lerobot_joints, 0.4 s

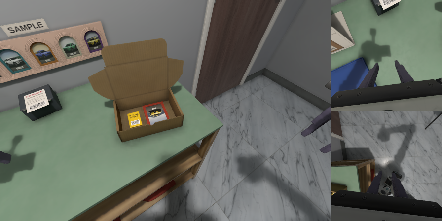R joints 73 86 -54 129 -79 107 -66, 307 -368 967, 0 -2 -100, -94 -34 1, 36. L joints 79 104 -81 125 86 -81 40, 315 466 881, 12 4 -99, 30 -95 0, 59. Torso joints 315. Base. Head -2 50. Camera 147 -3 1280, 64 -2 -77, -4 -100 0
{"right_j1.pos": 73.0, "right_j2.pos": 86.3, "right_j3.pos": -53.5, "right_j4.pos": 129.1, "right_j5.pos": -78.9, "right_j6.pos": 106.6, "right_j7.pos": -66.1, "right_grip.pos": 28, "left_j1.pos": 79.0, "left_j2.pos": 103.7, "left_j3.pos": -81.3, "left_j4.pos": 125.1, "left_j5.pos": 86.3, "left_j6.pos": -81.2, "left_j7.pos": 39.5, "left_grip.pos": 46, "t1.pos": 315.3, "forward.pos": 0.0, "left.pos": 0.0, "turn_left.pos": 0.0, "pan.pos": -2.1, "tilt.pos": 50.1}

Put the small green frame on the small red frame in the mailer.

{"right_j1.pos": 73.0, "right_j2.pos": 86.3, "right_j3.pos": -53.6, "right_j4.pos": 129.2, "right_j5.pos": -79.0, "right_j6.pos": 106.6, "right_j7.pos": -66.0, "right_grip.pos": 28, "left_j1.pos": 80.9, "left_j2.pos": 118.8, "left_j3.pos": -86.6, "left_j4.pos": 119.8, "left_j5.pos": 88.4, "left_j6.pos": -75.3, "left_j7.pos": 19.6, "left_grip.pos": 46, "t1.pos": 315.8, "forward.pos": -0.2, "left.pos": 0.0, "turn_left.pos": 0.0, "pan.pos": -2.1, "tilt.pos": 50.1}
